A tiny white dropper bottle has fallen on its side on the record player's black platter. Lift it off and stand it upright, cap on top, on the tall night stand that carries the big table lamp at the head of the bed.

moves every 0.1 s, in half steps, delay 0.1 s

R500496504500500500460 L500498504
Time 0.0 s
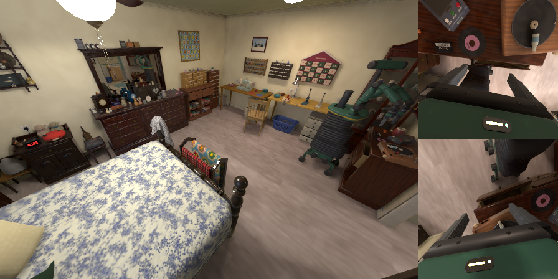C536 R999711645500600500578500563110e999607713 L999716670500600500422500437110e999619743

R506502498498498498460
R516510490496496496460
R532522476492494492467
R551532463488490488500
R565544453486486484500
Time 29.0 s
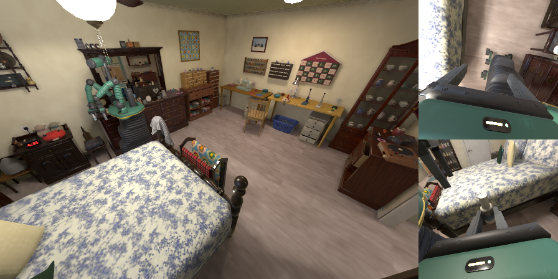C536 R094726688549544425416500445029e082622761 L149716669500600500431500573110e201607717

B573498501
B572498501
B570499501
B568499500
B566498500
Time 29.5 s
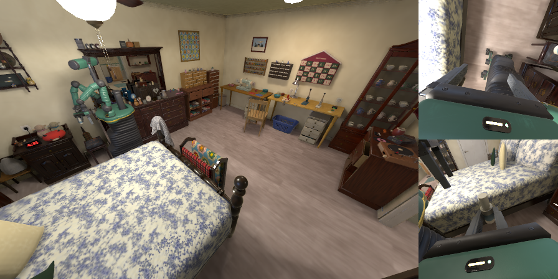C536 R065726661549544425417500445029e053622734 L120716642500600500431500572110e172607690

B563498501
B559499501
B555499500
B551499500
B546499500
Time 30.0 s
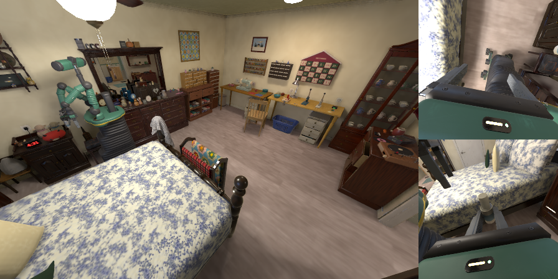C536 R041726639550544425417500445029e028622711 L096716620500600500431500572110e147607668

B541499501
B535499501
B530499500
B525500500
B519500500
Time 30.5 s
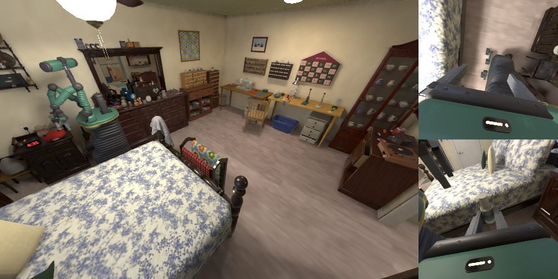C536 R027726625550544425417500444029e013622697 L081716607500600500431500572110e132607654

B512500500
B506500500
B503500500
B506499500
B512499500
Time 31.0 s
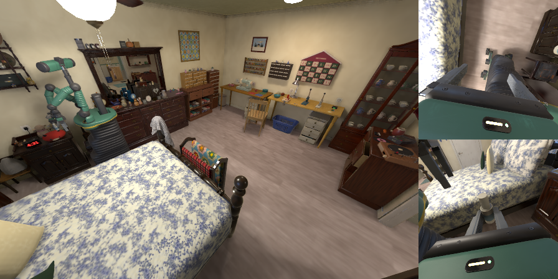C536 R023726622550544425417499445029e008622692 L078716603500600500431500572110e127607649

B518500500
B524500501
B530499501
B536499501
B541499501
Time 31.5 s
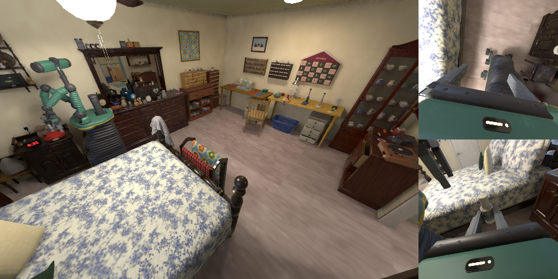C536 R014726613550544425417500444029e000622685 L069716595500600500431500572110e119607642

B546499501
B551499500
B555499500
B559499501
B563499502
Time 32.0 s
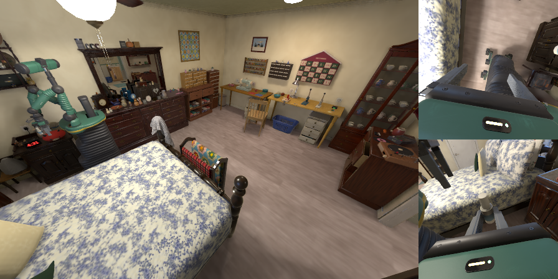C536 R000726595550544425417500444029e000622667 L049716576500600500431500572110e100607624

B566498501
B568498501
B570499501
B571499501
B572498501
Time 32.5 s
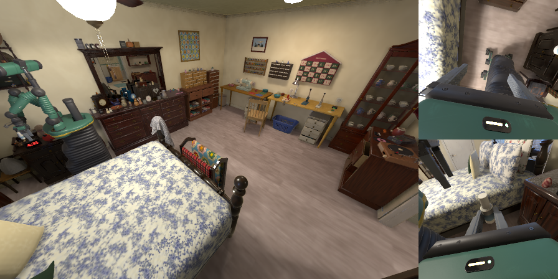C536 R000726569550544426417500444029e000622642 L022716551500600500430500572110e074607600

B573498502
B574499502
B573499501
B572498501
B570498501
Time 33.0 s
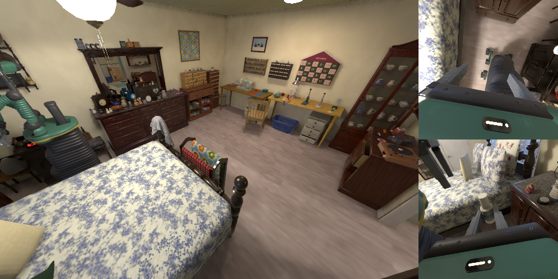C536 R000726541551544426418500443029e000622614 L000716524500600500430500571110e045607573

B568499501
B566499501
B563498501
B559498501
B555499501
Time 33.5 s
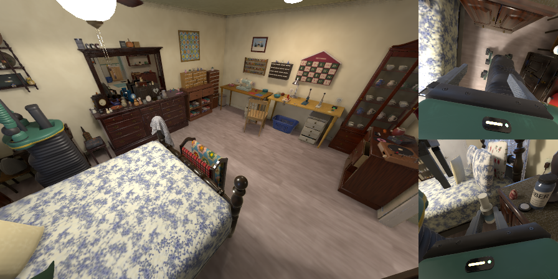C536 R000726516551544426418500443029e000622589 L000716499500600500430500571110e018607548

B551499501
B546499501
B541499501
B536500501
B531500500
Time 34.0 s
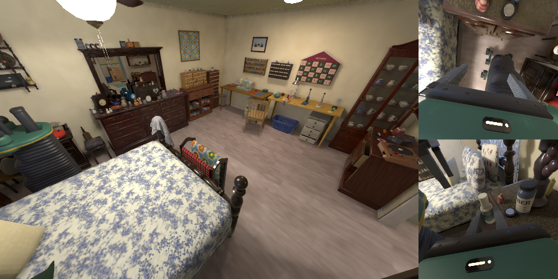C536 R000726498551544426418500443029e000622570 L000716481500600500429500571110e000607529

B525499500
B519499500
B513500501
B507500500
hold
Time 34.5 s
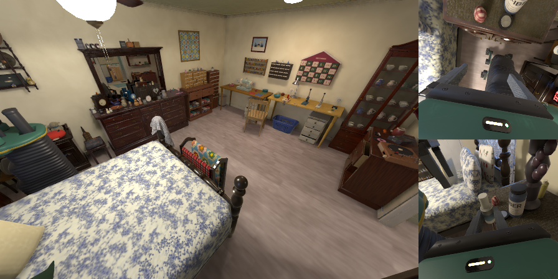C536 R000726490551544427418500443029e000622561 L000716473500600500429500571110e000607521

hold
hold
hold
hold
R492508494500506500500
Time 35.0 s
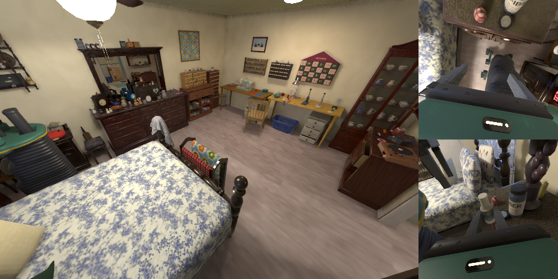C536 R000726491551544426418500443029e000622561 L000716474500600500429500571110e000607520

R482518486500512500500
R466534474500522500500
R453548463500530500500
R443562457500536500500
R437570453500540500500
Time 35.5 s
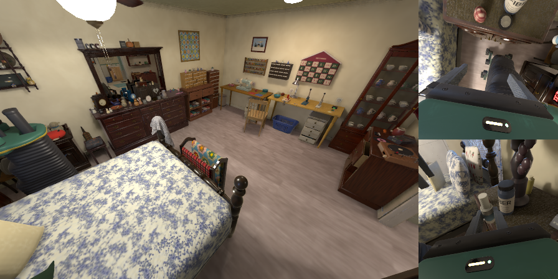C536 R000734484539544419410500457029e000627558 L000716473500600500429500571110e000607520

R435578451500542502500
R439586451500540502500
R449596457502534502500
R459600461502528502500
R472596470500520500500
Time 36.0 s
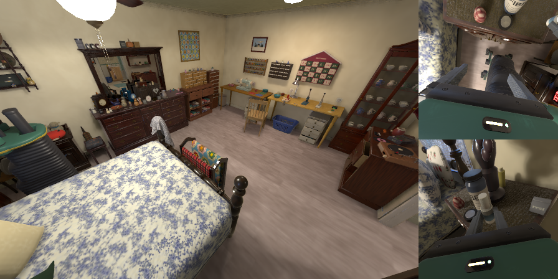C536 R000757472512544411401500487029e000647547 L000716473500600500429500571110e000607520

R486588478500512500500
R494566486
R498542492
R500518498
R502504502
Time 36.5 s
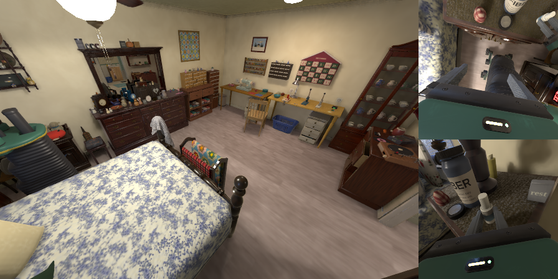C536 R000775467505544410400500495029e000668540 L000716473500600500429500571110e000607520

hold
hold
hold
R500504500
R502514500
R502526502e504526486
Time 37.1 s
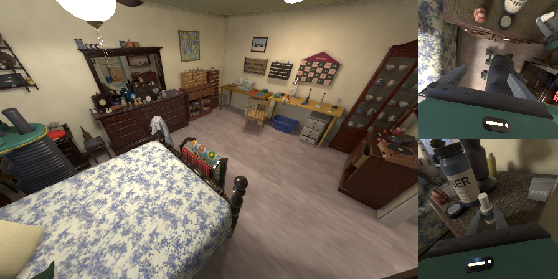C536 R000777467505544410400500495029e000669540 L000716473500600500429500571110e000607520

R500532502e502534488
R500532502
R502526500
R502520502
R502516504
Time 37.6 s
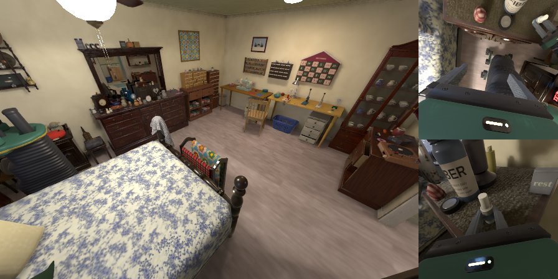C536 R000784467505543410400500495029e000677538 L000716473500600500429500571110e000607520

R502518504
hold
hold
R502510502506500500524
R502504504
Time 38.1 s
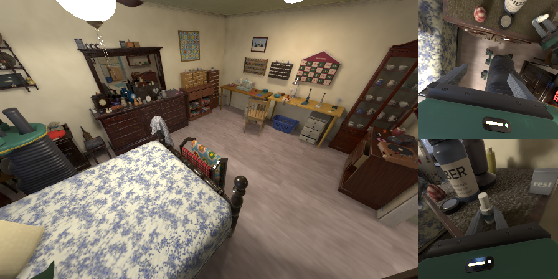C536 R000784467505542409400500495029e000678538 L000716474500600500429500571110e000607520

R502502504
hold
hold
hold
hold
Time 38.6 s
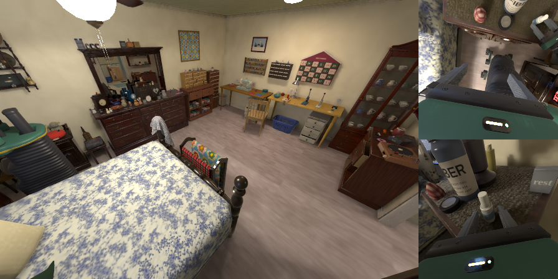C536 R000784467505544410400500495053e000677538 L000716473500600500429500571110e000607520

hold
hold
hold
R500488512
R500478526
